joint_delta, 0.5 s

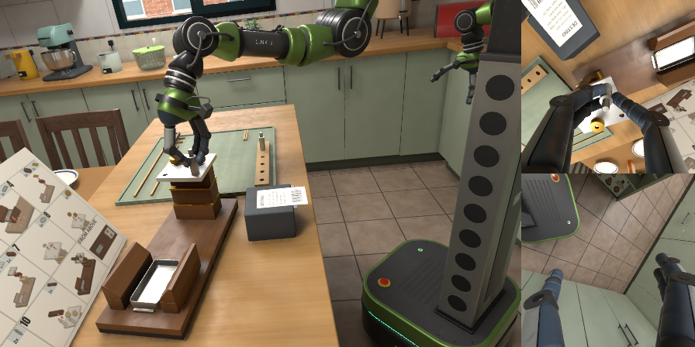R joints 2 -53 126 0 -89 0, 151 -222 954, 42 -2 -91, 91 -4 42, 126, tips 0 -75 146, 12 74 147, -12 74 147. L joints 76 25 78 -15 -67 -154, 201 808 1069, 2 -2 -100, -17 98 -2, 7, tips 0 13 145, 12 -11 147, -12 -13 146. Torso joints 836. Base. Camera -450 1103 1386, 72 -52 -47, -63 -77 -11

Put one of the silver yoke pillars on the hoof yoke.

R499500500500500501500i500500500m500500500 L500502515502484495507t500504500i500496500m500496500
